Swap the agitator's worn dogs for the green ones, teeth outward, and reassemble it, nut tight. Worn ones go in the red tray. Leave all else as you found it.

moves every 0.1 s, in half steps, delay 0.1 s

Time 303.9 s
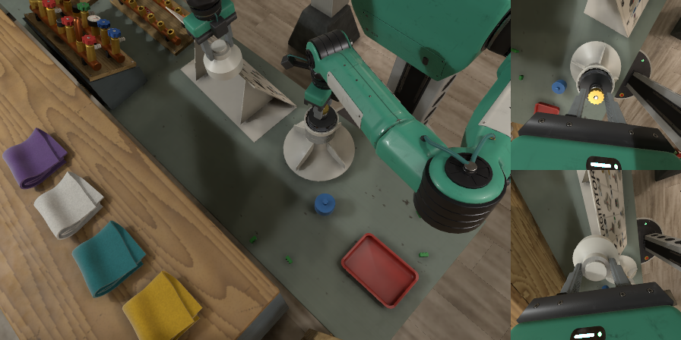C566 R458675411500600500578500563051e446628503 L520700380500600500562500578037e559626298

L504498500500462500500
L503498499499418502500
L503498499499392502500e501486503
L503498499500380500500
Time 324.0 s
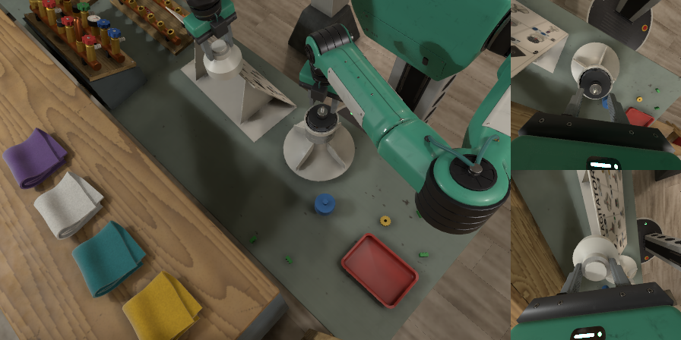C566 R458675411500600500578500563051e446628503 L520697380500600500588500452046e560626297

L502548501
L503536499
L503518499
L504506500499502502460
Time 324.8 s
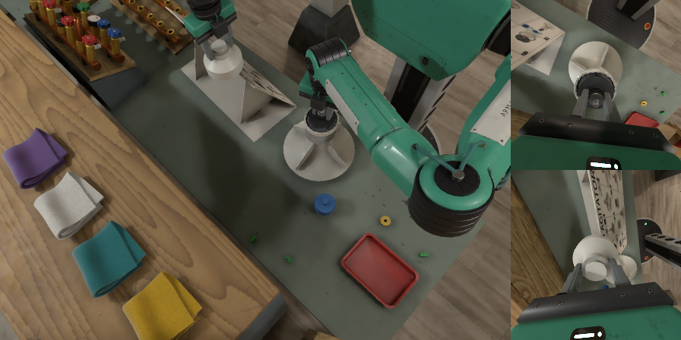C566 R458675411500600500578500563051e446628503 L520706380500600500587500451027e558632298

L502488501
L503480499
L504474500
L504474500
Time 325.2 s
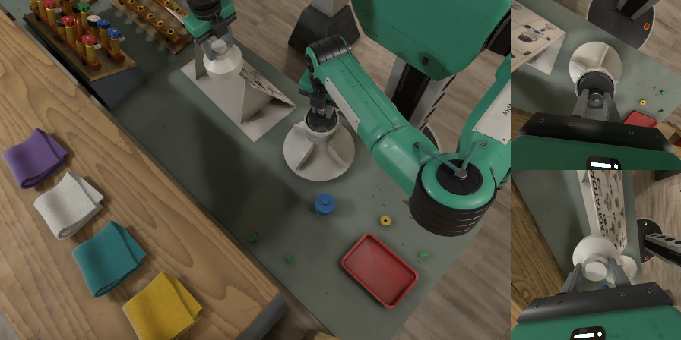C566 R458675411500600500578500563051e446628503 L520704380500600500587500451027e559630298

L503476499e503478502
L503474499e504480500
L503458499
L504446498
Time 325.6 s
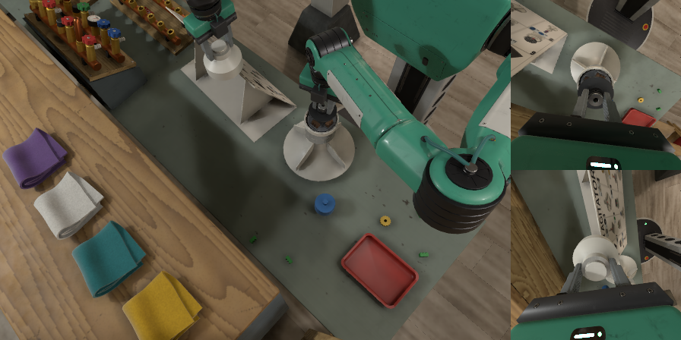C566 R458675411500600500578500563051e446628503 L520698380500600500587500451027e559626298

L511446486
L521458471
L536482447
L548508429
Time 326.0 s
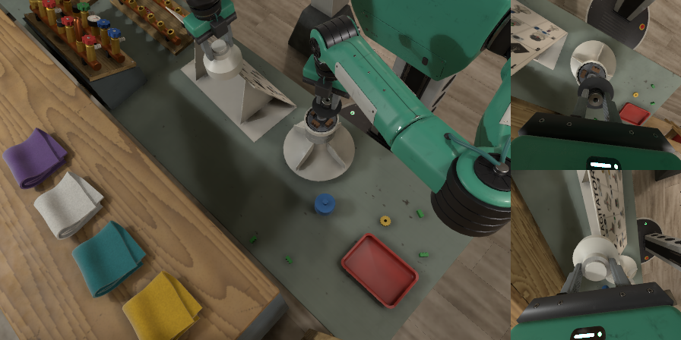C566 R458675411500600500578500563051e446628503 L523688376500600500587500451027e565621295

L553540425
L550564430
L547582435
L545590434e574552462
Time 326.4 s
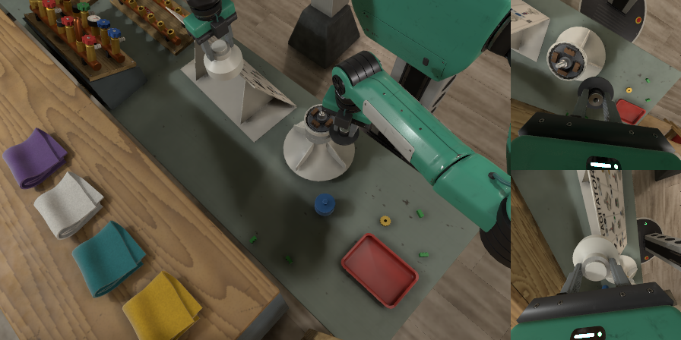C566 R458675411500600500578500563051e446628503 L533698360500600500587500451027e581627284

L545594434e577550466
L547592435
L544590440
L539590447
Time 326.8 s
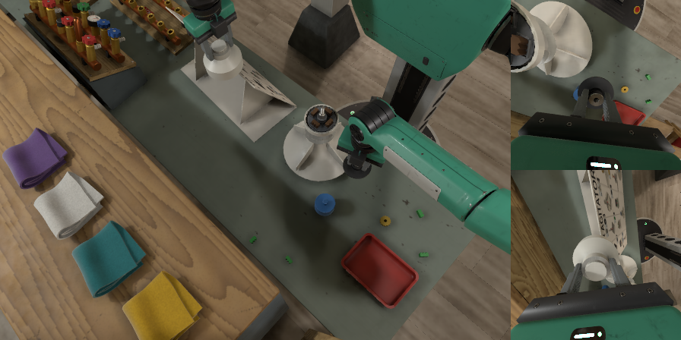C566 R458675411500600500578500563051e446628503 L542719346500600500587500451027e597638277

L526588464e539546492
L514588483e509548501
L506586494e492546505
L503584499
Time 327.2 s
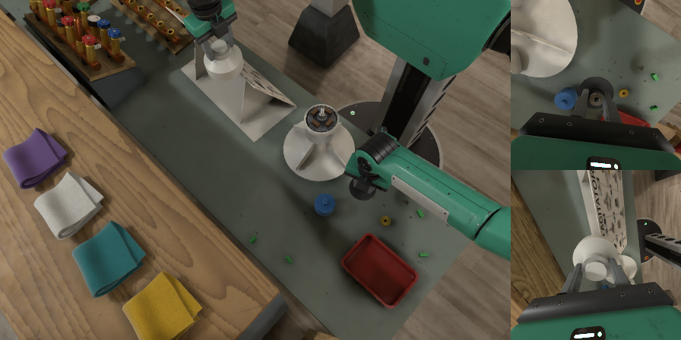C566 R458675411500600500578500563051e446628503 L546738339501600500587500451027e605649275

L502578501
L502572501
L502556501
L502540501e492520505
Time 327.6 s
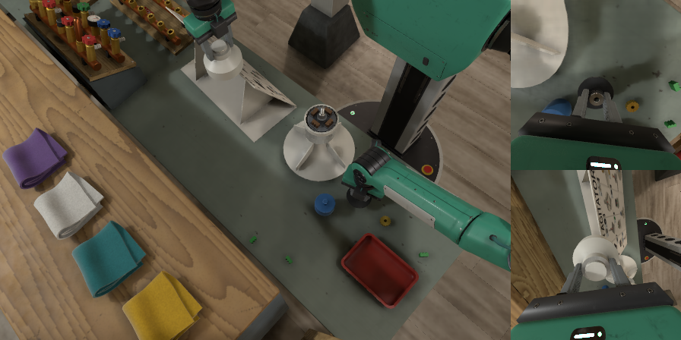C566 R458675411500600500578500563051e446628503 L546755339501600500587500451027e603660277

L503526499
L502518501
L502508501
hold
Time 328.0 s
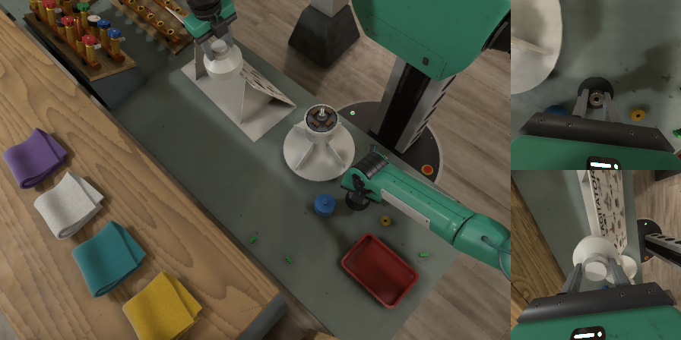C566 R458675411500600500578500563051e446628503 L546761339500600500587500451027e602664278

hold
hold
L503498499500500500518
hold
hold
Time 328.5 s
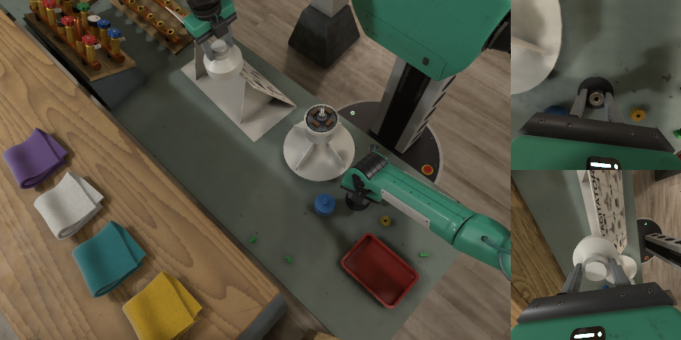C566 R458675411500600500578500563051e446628503 L546761339500600500587500451044e602664278

L502498501
L502492501
L502468501
L502442501
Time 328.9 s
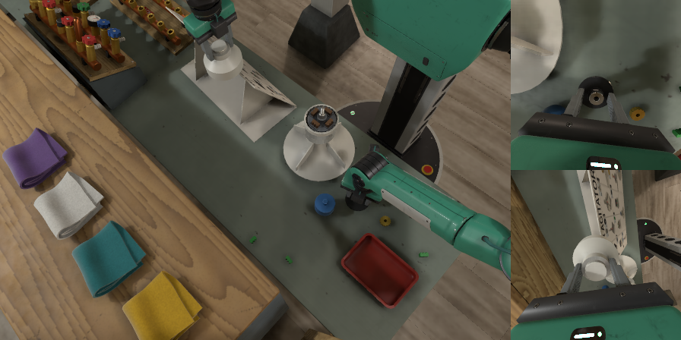C566 R458675411500600500578500563051e446628503 L546760339500600500587500451045e602664278

L502424501e508456491
L503414499e508446491
L500410500e511444490
L500412504500500500489e506448494
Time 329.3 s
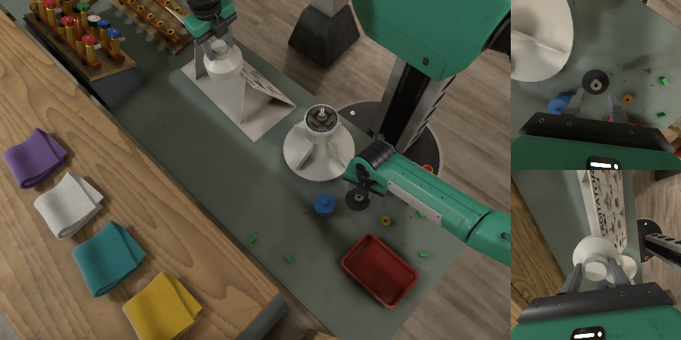C566 R458675411500600500578500563051e446628503 L546743339500600500587500451045e605655276

L491412518500504500500e489450498
L481410533500510500500e466452504
L468410549500514500500e441450514
L460408562500516500500
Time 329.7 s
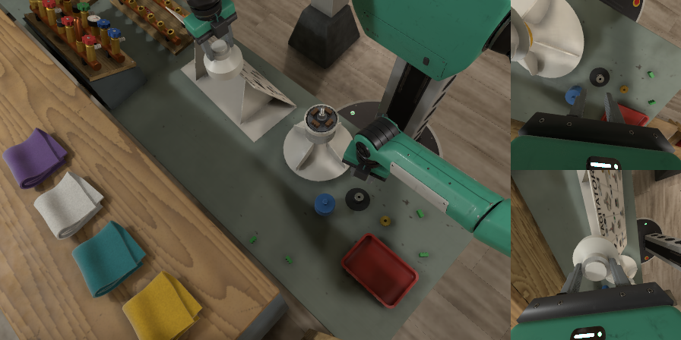C566 R458675411500600501578500563051e446628503 L543724344500600500585500447034e602644275

L455406569501518498500
L457408570501520498500
L458410568500520500500
L458414568500518500500e425446542
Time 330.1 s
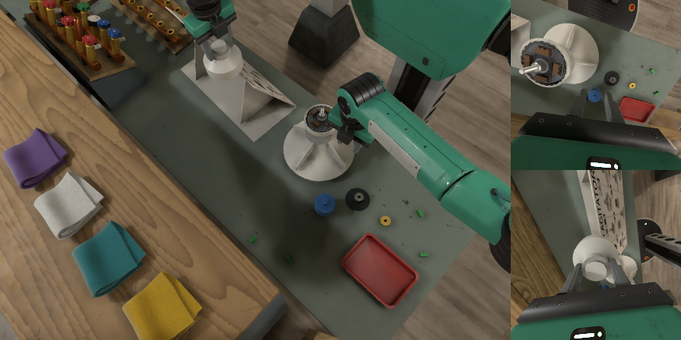C566 R458675411500600500578500563051e446628503 L534704359500600500577500436034e586632281

L455434573500516500500e421456549
L454460575502516501500e421476552
L459482567502514501500
L469496551502510501500
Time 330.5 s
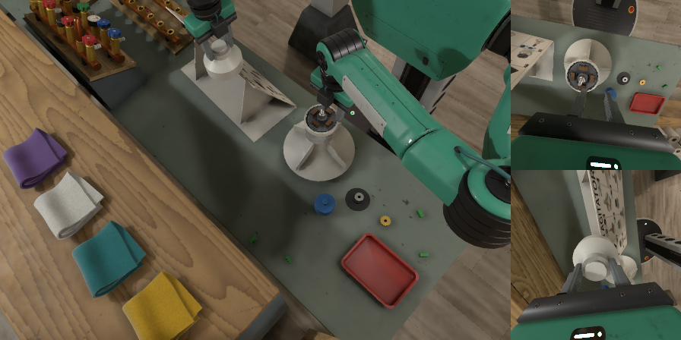C566 R458675411500600500578500563051e446628503 L524692374501600500568500427034e569623292

L482512531
L494520513
L502514504
hold
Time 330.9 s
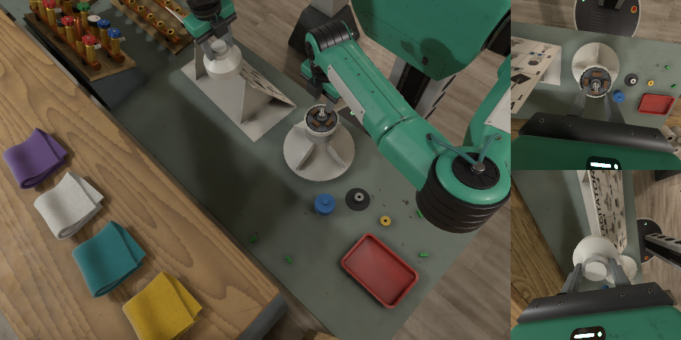C566 R458675411500600500578500563051e446628503 L520695380501600500566500425034e560624297

hold
L503498499500502500500
hold
hold
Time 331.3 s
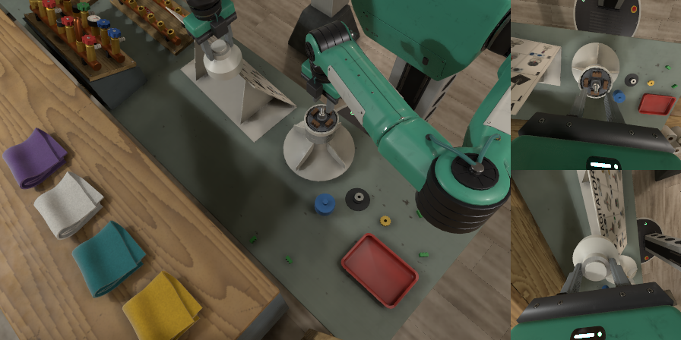C566 R458675411500600500578500563051e446628503 L520695380501600500565500424034e560625297

L517504514499492502500
L529512526499488502500
L527526525500490500500
L516540515
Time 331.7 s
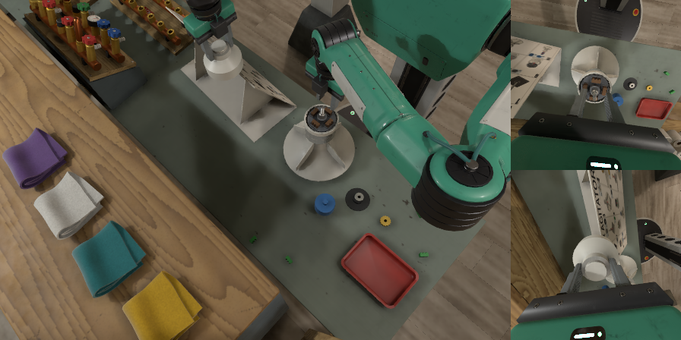C566 R458675411500600500578500563051e446628503 L523697384500600500569500428034e559625298

L508548505500498500500
L504550500
L504542500
L504530500500500500466
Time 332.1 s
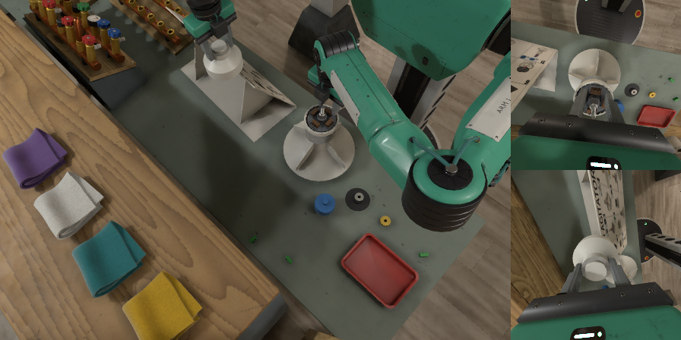C566 R458675411500600500578500563051e446628503 L524707385500600500571500429034e556631300

L504514500
hold
hold
L503494499
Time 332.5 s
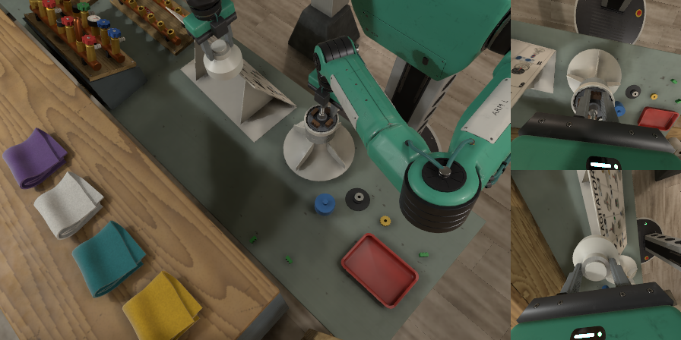C566 R458675411500600500578500563051e446628503 L525710385500600500571500429021e556633300

L503470499
L502442501
L501424498
L502422497e516450498
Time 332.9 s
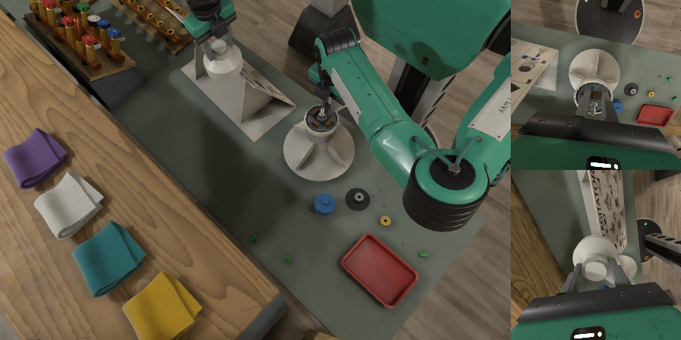C566 R458675411500600500578500563051e446628503 L525702385500600500570500429021e557630299

L507444485
L514474471
L521510449
L528536428
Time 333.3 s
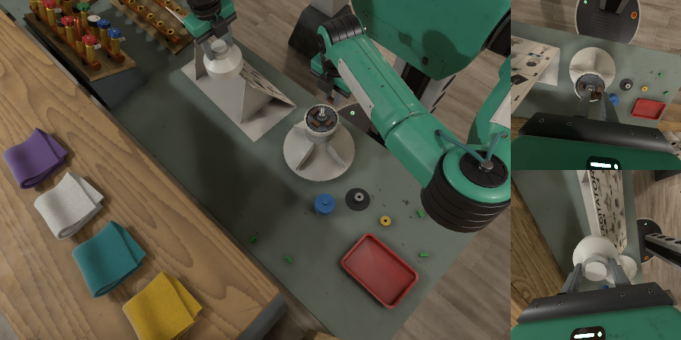C566 R458675411500600500578500563051e446628503 L526693380500600500571500429021e561623297

L533554412
L537562402
L539564396
L540564397e603538455
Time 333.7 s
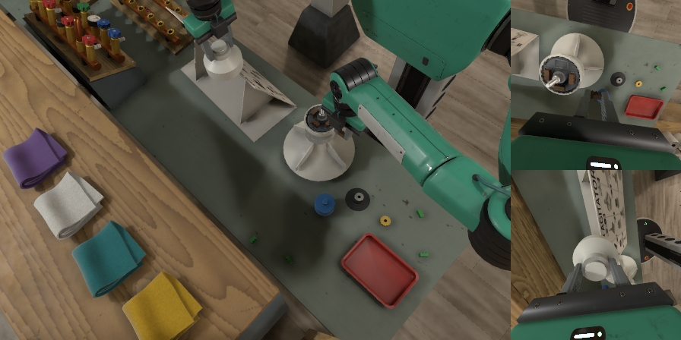C566 R458675411500600500578500563051e446628503 L532705361500600500571500429021e578630285

L539566399e603530462
L537564398
L537564398
L537566398
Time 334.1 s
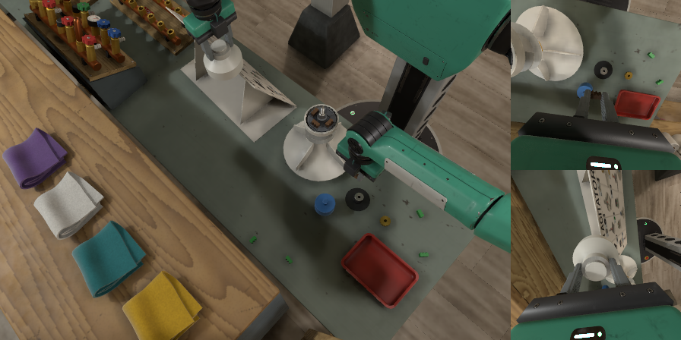C566 R458675411500600500578500563051e446628503 L540719338501600500570500429021e601637276

L537566398
L537564398e581520496
L537564398e572514499
L535562401
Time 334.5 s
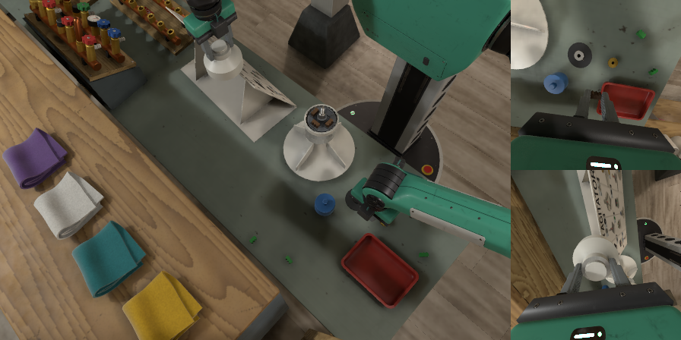C566 R458675411500600500578500563051e446628503 L547733316501600500570500429021e621644273

L530560417
L523556439
L512550467
L505540489
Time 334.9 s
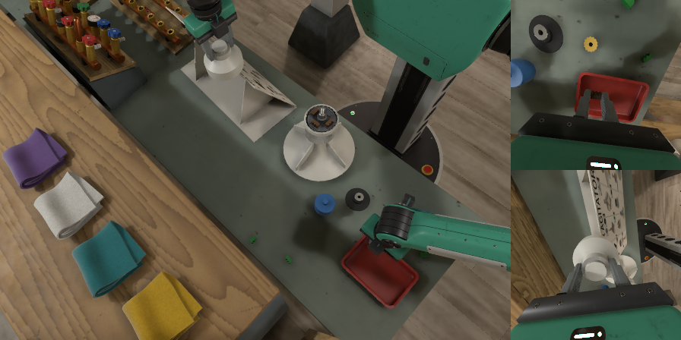C566 R458675410500600500578500563051e446628503 L553747299501600500571500429021e631648274

L502522501
L501506503
hold
hold
hold
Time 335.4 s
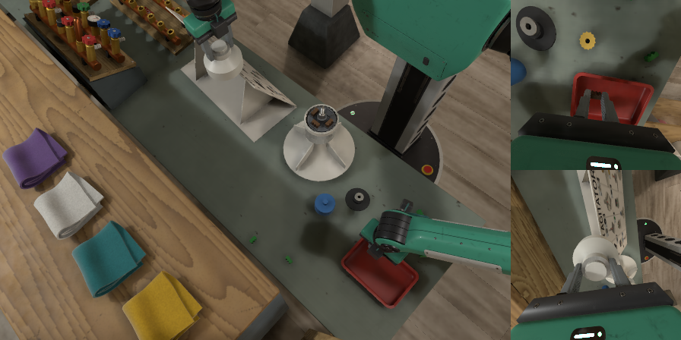C566 R458675411500600500578500563051e446628503 L553751299500600500571499429021e631651274

hold
L499498502
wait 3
L506520499
L508540498e490518501
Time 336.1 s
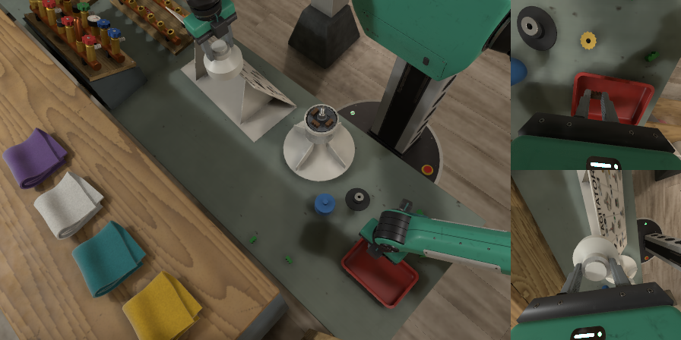C566 R458675411500600500578500563051e446628503 L552751299500600500570499429021e630651274

L507542497e486516500
L503530499500500500515
L502516501500500500507
hold
